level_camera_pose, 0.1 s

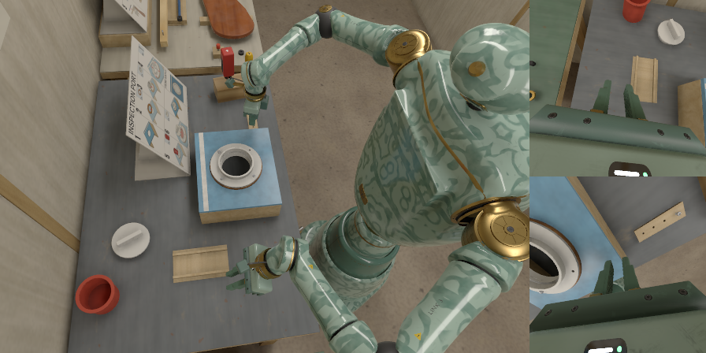R 25 939 756, 0 100 0, 18 0 98, 17. L -21 915 208, -65 75 -11, -8 7 99, 24. Base. Camera 1091, 6 87 49, 100 -7 0
R506735439500600500518500598017 L495729302435575489492507599024 B500500500

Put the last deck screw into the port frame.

R506741451500600500509500600017
